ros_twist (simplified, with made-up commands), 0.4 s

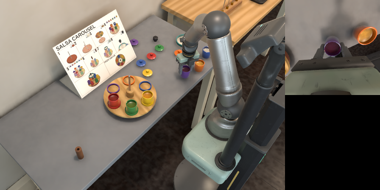R 380 -157 56, 0 0 -100, -43 -90 0, 52. Base. Camera -180 816 1203, 42 -47 -78, -74 -67 0

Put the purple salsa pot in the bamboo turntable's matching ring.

twist: {linear: {x: 0.088, y: 0.154, z: 0.118}, angular: {x: 0.00, y: 0.00, z: 0.37}}
gripper: {position: 0.041}
cmd_vel: {linear: {x: 0.000, y: 0.000}, angular: {z: 0.000}}
